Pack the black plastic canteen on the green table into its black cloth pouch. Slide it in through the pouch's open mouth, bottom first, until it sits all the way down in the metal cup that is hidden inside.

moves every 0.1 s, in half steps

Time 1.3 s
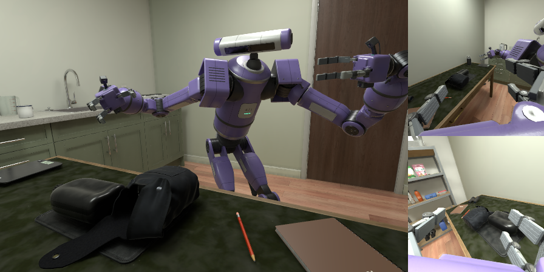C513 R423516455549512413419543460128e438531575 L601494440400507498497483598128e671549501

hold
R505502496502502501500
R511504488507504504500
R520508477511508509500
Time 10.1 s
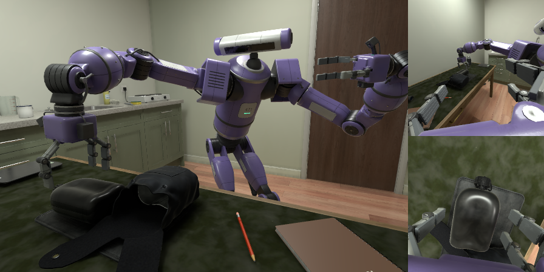C513 R415557390492600504543500590128e441481468 L601494440400507498497483598128e671549501

R499504502
R502514501
R504526500
R503532499
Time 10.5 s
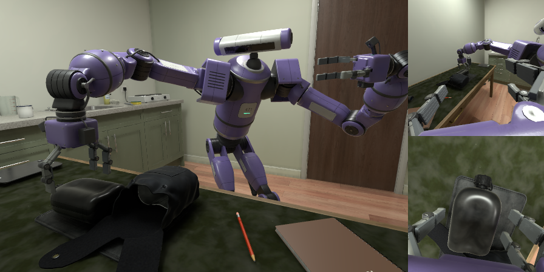C513 R416561391492600504543500590128e441481468 L601494440400507498497483598128e671549501

R502530501
R499528502
R497528501
R497528501
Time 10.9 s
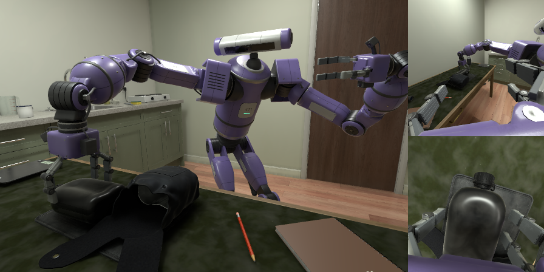C513 R416567391492600504543500590128e442482467 L601494440400507498496483598128e671549501

R498528499
R497528501e513500489
R497524501e508500493
R500512500e504498500
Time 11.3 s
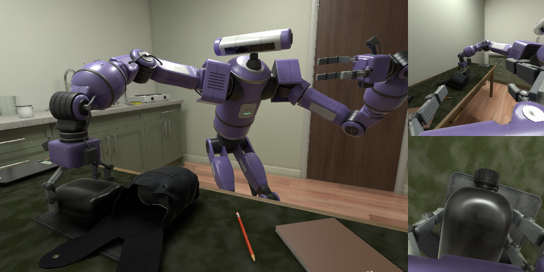C513 R415573391492600504543500590128e444483464 L601495440400507498497483598128e671549501

hold
hold
R500500500500500500484
hold
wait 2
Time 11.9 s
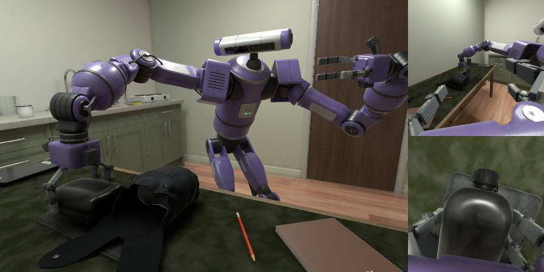C513 R415573391492600504543500590126e444483464 L601494440400507498497483598128e671549501

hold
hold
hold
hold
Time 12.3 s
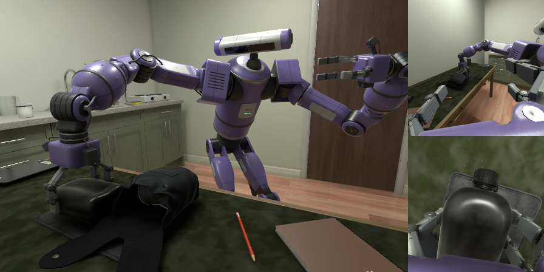C513 R415573391492600504543500590124e444483464 L601494440400507498497483598128e671549501

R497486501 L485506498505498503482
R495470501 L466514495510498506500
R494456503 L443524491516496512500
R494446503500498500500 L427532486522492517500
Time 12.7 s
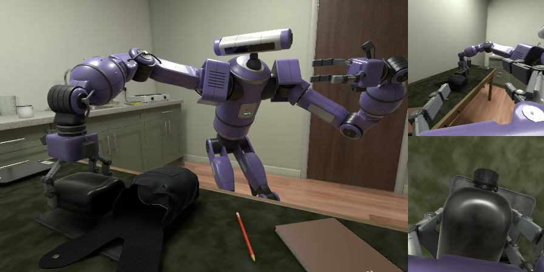C513 R414567391492600504543500590124e442481466 L594497438400503496496475597112e668553502

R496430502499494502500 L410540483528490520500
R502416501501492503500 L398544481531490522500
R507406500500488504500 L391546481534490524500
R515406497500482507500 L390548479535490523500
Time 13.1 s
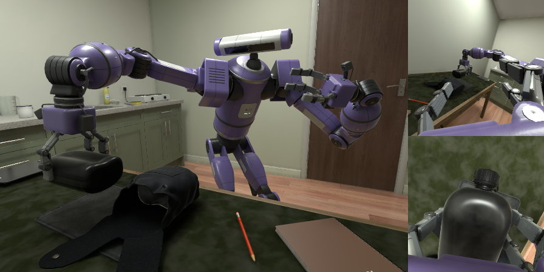C513 R414549392490599502536502593125e438479472 L572507434401488488495452588110e658565504

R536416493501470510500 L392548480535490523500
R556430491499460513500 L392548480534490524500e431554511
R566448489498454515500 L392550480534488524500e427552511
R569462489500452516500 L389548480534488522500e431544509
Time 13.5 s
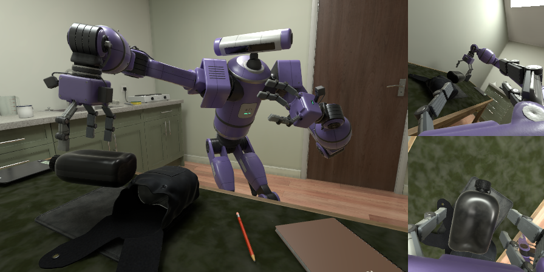C513 R425534390480598496508505600121e435479476 L548518430406475476501430572110e644577506

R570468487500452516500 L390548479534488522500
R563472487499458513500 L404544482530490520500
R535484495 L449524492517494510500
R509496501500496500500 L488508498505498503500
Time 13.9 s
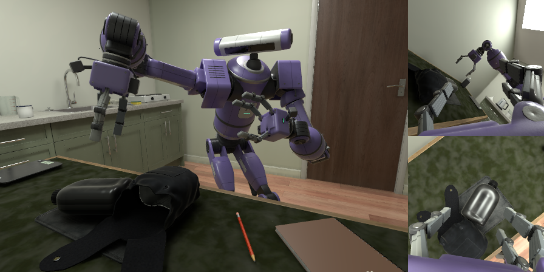C513 R437528388472595489480505598112e436478476 L529525426412469465507418556110e631583507

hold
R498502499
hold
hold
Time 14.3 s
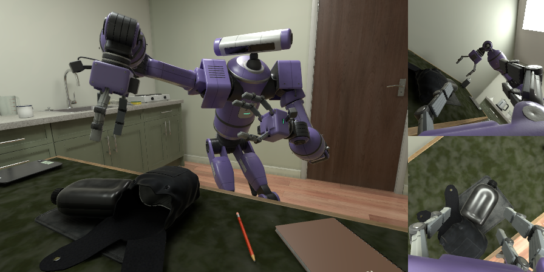C513 R437528388473596489480505598112e436479476 L529526426412469465507417556110e631583507

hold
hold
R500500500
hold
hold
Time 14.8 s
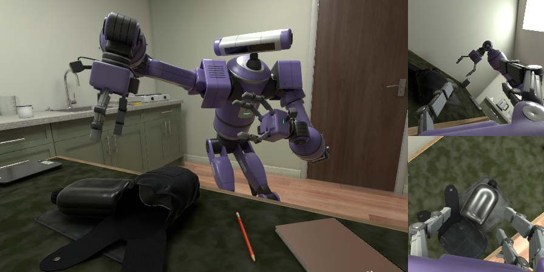C513 R437528388473596489480505598112e436479476 L529526426412469465507417556110e631583507

R492512502501504498516
R482528503501510494500
R472548505502518488500
R464562507504522484500
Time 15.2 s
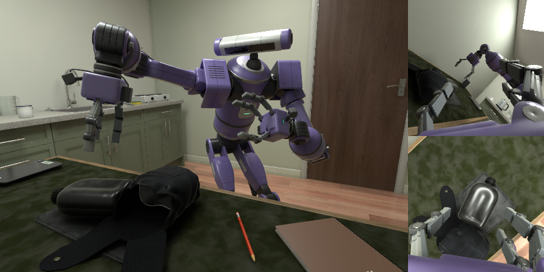C513 R434534388477597492488505599112e435479476 L529526426412469465507417556110e631583507

R458572508504524484500
R457574507504526484500
R462568506503522486500
R470560504501516489500
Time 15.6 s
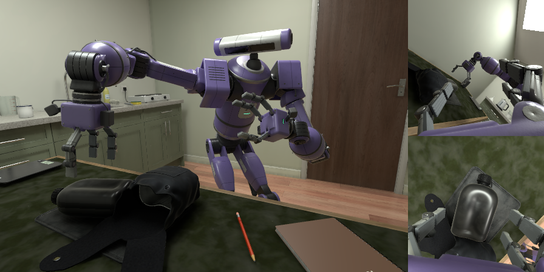C513 R424552390489599500508501600128e437479474 L529526426412469464507417556110e631583507

R477548503501510494500
R485536503502506497500
R493520500
hold
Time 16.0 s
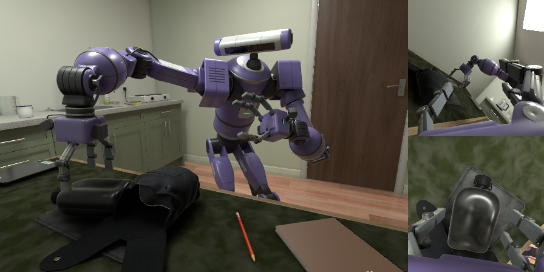C513 R421558390491600502512499599128e439479471 L529526426412469465507417556110e631583507

hold
hold
R503512499
R505524499
R503530499500502500500
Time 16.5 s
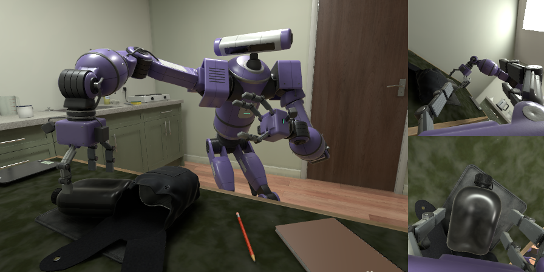C513 R421560390491600502512500599128e440479470 L529526426412469465507417556110e631583507

R501530498
R498530499
R497530501
R497530501
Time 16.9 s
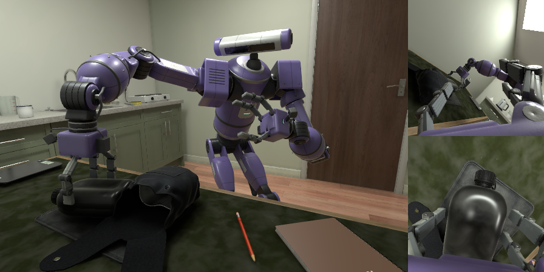C513 R421568390491600502513499599128e442480468 L529526426412469465507417556110e631583507

R497528501
R497526501
R498524499
R498514499
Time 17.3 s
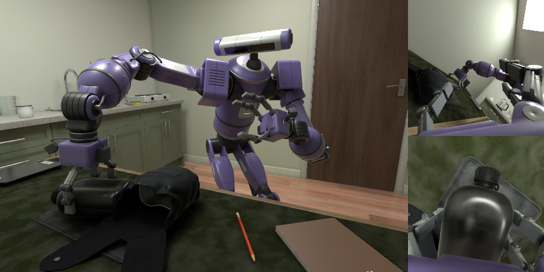C513 R421574390491600502513499599128e444480465 L529526426412469465507417556110e631583507

hold
hold
R502500501500500500460
R502500501500500500460
R500500500500500500460
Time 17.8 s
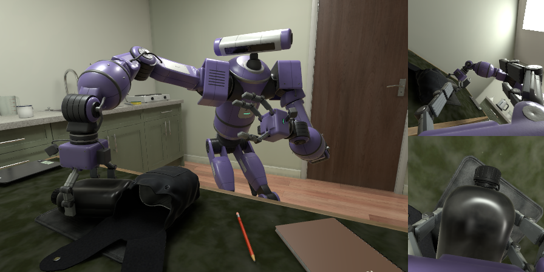C513 R421574390491600502513500599126e444480465 L529526426412469465507417556110e631583507

R500500500500500500460
R500500500500500500490
R500500500500500500490
R500500500500500500490
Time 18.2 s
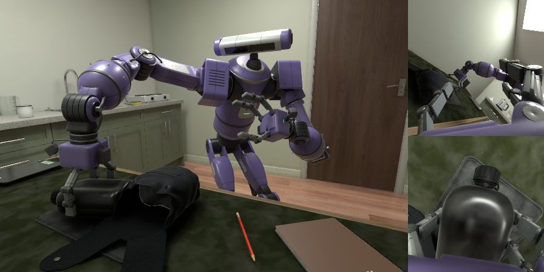C513 R421574390491600502513500599123e444480465 L529526426412469465507417556110e631583507

hold
hold
hold
hold
hold
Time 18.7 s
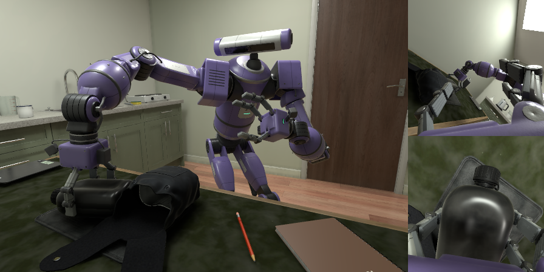C513 R421574390491600502513500599123e444480465 L529526426412469465507417556110e631583507

R493492500
R486480501
R486466501
R490458501
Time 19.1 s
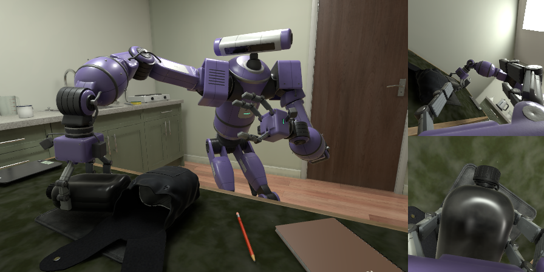C513 R418569390491600501513500599123e442480467 L529526426412469465507418556110e631583507

R495458501
R495466501
R496482502
R500494500
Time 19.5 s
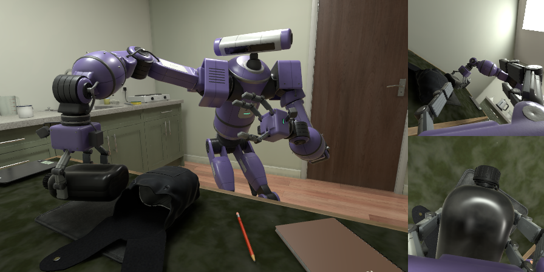C513 R417563391492600501513500599123e440479469 L529526426412469465507417556110e631583507

hold
hold
R500484500499498502500
R500464500499494502500 L498500499
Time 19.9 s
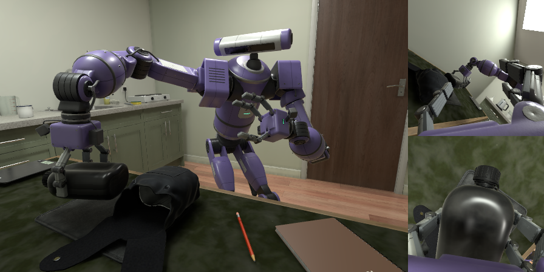C513 R417560390491600501512500599123e440479470 L529526426412469465507417556110e631583507

R502444501499492502500 L486504497505500503500
R503430502500490504500 L468508491510498506500
R512422500499486506500 L446512485516496509500
R523422497498482508500 L429518480521496512500
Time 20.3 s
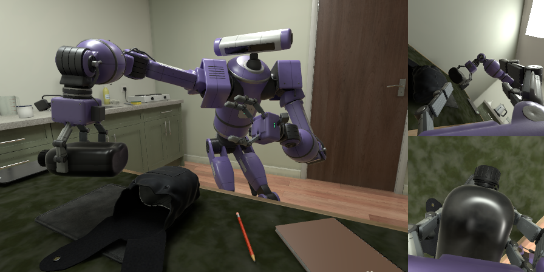C513 R419545391487599498502502600123e436480475 L520528424414467460511413548110e626583505

R535432495499476511500 L423520477523494513500
R548442493498472512500 L422522476524494514500
R555454492497470514500 L420520475524494514500
R556464491498470512500 L421516473523496513500
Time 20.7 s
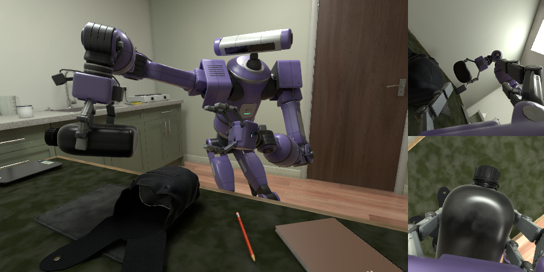C513 R428534389479597493483504598123e434481477 L505532419419466452518408535110e611585503

R556468491498470512500 L428512473519496511500
R559468490498468512500 L438506471516496509500
R559468490498468512500 L444496468514496508500
R556468491498470512500 L448488466511496504500
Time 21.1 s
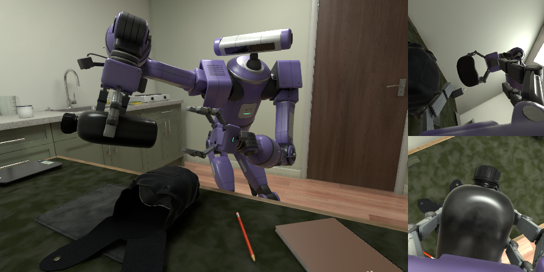C513 R441527387472595485459503591123e435479476 L490532413423466446525406524110e591584504

R553472491498472512500 L458488469510498503500
R549474491497476510500 L470490476
R536480493498482508500 L486494485503498502500
R524486495500488504500
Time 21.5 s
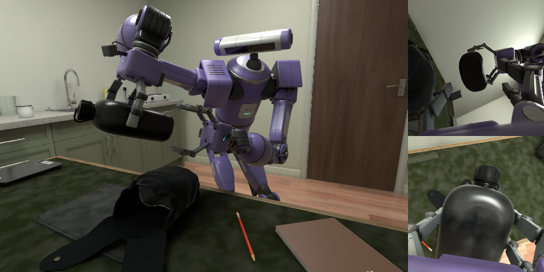C513 R452521385467591477442500582123e437477475 L483530407424467444527406519110e581581502

R513494498
R504498500500498500500
hold
hold
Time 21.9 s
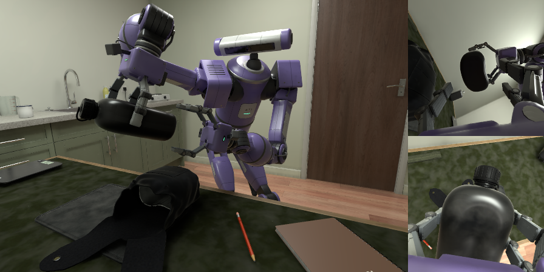C513 R453520385467591476441499581123e437477475 L483530407424467443526405519110e580581503

L489498491
L478496483498500499485
L468492475
L466490471
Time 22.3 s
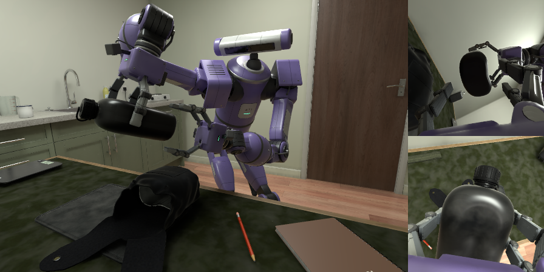C513 R453520385467591476441500581123e437477475 L479529404424467444526406520109e580577497

L465486473
L464486475e493464457
L469488478e502460453
L477492480e510462455
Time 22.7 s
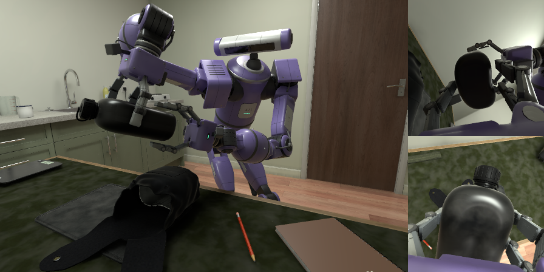C513 R453520385467591476441500581123e437477475 L471526398424467444526406520095e579569486

L486496488e507476472
Le504490489
hold
L502500501500500500460
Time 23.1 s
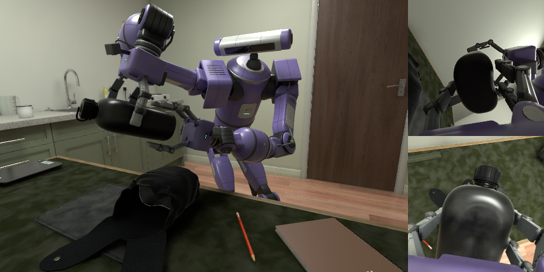C513 R453520385467591476441500581123e437477475 L469525397424467444526406520095e581566482

L500500500500500500460
L500498500500500500460
L500500500
L500500500500500500460
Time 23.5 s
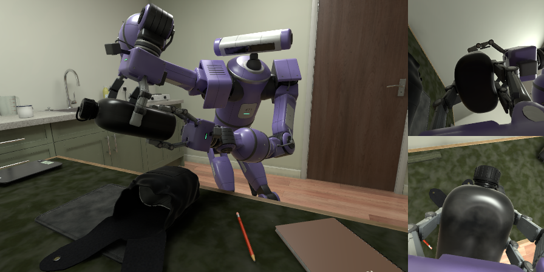C513 R453520385467591476441500581123e437477475 L469526397424468444526405520075e580566483

L499498502500500500460
L499498502500500500490
L499498502500500500490
L500498500500500500490
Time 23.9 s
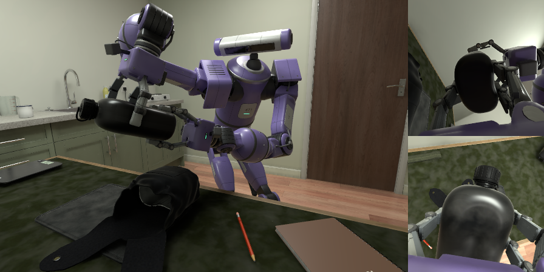C513 R453520385467591476441499581123e437477475 L469526397424468443526405520075e579567484

hold
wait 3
R500500500500500500510
hold
hold
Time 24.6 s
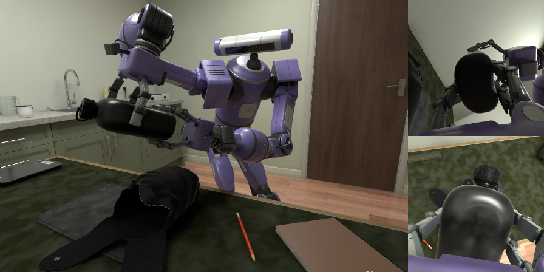C513 R453520385467592477441500581123e437477475 L469525397424468444525405519075e579567484

hold
hold
hold
R503492502
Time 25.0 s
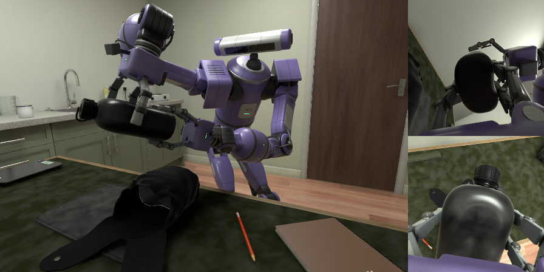C513 R453520385467591476441499581128e437477475 L469526397424468444525405519075e578567484

R509478505
R513462510499500502500
R513450510495500504500
R507452504491500511500
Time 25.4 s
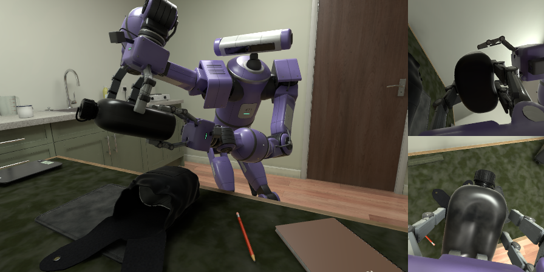C513 R455513386466591475441500581128e438476475 L469526397424468443525405519075e578567484

R498464496487500518500
R492476493487500518500 L500498500495498497500
R491482495489500515500 L499498502486494492500
R493488496494500510500 L501498503473488482500
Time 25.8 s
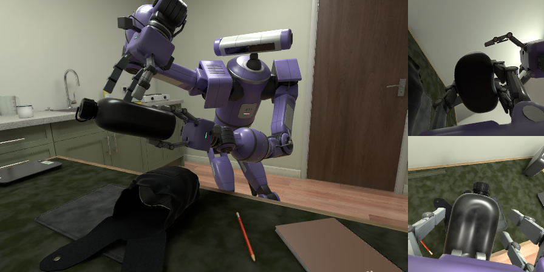C513 R454507386456584468441500580128e437475475 L469525397424468443523405523075e579566484

L502498501460484473500
L500498500450478462500
L500500500437472453500
L499498502429470448500
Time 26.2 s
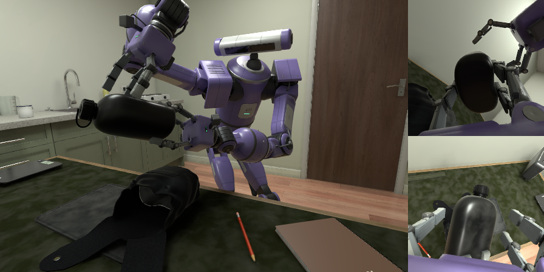C513 R454506385453582466441499580128e438475475 L469525397424468443489421560075e579567484

L502498501423468445500
L502500501422468444500
R500500500 L500500500423466442500
L500500500423466442500
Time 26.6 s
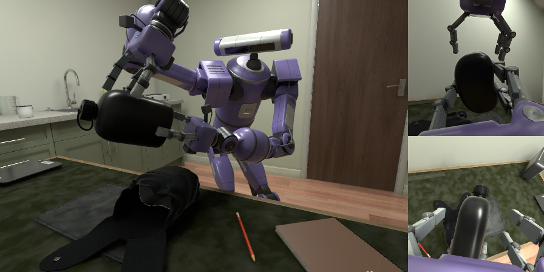C513 R454506385453582466441499580128e438475475 L469526397424468443447481582075e580566483

L499498502422468444500
L500498500422468444500
L500500500423466442500
L500500500423466445500
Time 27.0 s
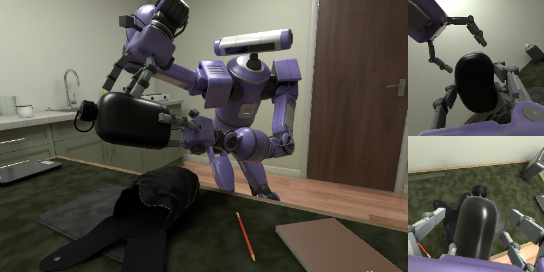C513 R454506385453582466441499580128e438475475 L469525397424468443436553555075e580566483

L500498500427468447500
L500500500434472451500
L500500500441476457500
L500500500453480466500
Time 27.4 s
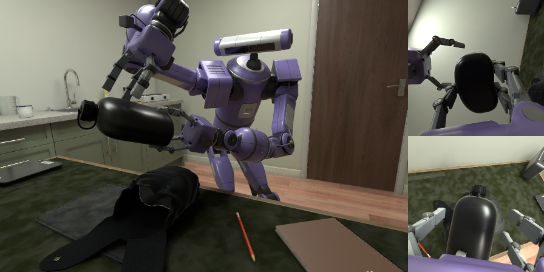C513 R454506385454582466441499580128e438475475 L469525397424467444458591504075e580566483

L500498500466486476500
L500498500478490483500
L500500500485492489500
L499500502490496494500
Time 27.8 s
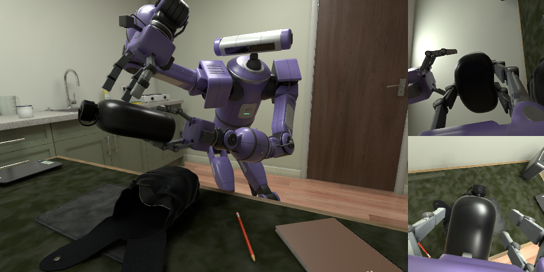C513 R454506385454582466441499580128e438475475 L469525397424468443473595483075e580566483

hold
hold
R492512493500498500500
R486524488501496498500 L500498500
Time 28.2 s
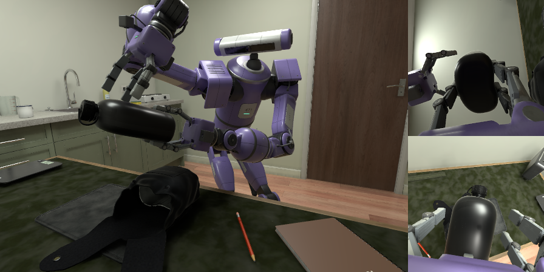C513 R454506385454582466440499580128e437475475 L469525397424468444474595481075e580566483

R483530486
R483528486500498500500
R485528487
R485528489
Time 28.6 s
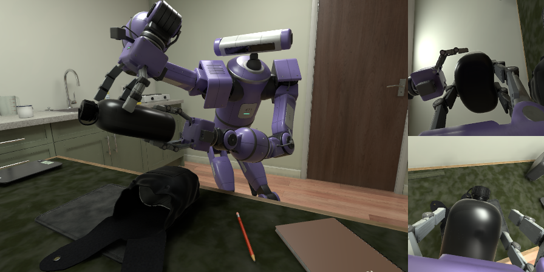C513 R449513381455582466439499579128e437477475 L469525397424468444474595481075e580566483

R485528489
R485524489
R492514493
R498504499
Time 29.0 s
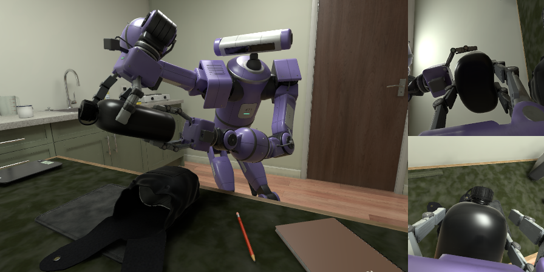C513 R447518379455582466439499579128e437477475 L469525397424468444474595481075e580566483

hold
R502500501500500500460
R500500500500500500460
R500500500500500500460
hold
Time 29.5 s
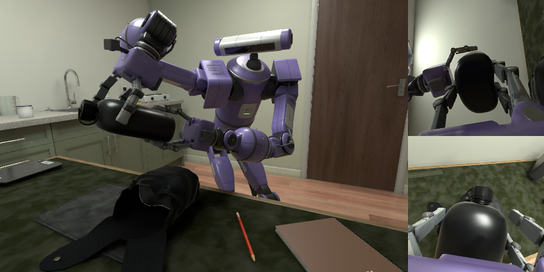C513 R447518379455582466439499579127e436478475 L469525397424468444474595481075e580566483

hold
R500500500500500500490
R500500500498500499490
R500500500498500499490
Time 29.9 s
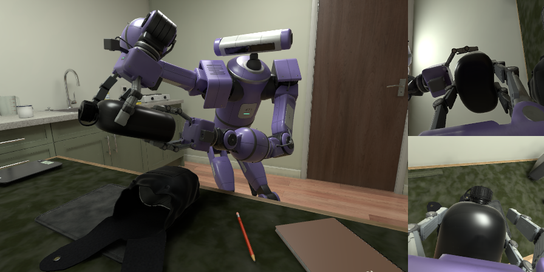C513 R447518380455582466439499579121e436478475 L469526397424468443474595481075e580566483

hold
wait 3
L502498501499502502525
hold
hold
